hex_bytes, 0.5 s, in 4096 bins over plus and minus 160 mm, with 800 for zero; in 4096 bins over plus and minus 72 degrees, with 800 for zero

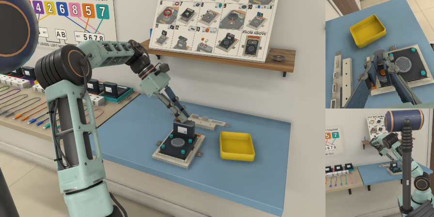R 67 461 802, 64 72 -28, -42 2 -91, 15. Base. Camera 578, 0 48 88, 100 1 0

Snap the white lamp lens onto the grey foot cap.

80F8007F2800800800C8C800800800
